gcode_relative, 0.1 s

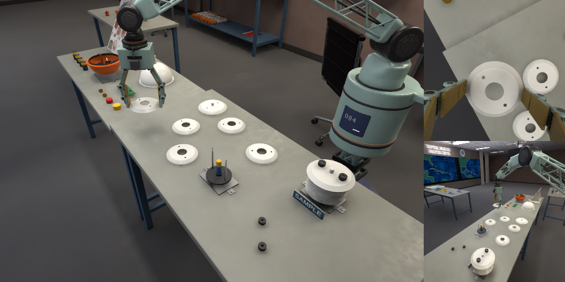R 919 -509 150, 1 -1 -100, -82 56 -2, 124. Camera 1276 478 729, -46 -64 -61, -81 58 -1

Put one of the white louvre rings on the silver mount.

G91 G1 X-4.1 Y22.4 Z5.5 A0.1 B-0.4 C-0.2 S120.0
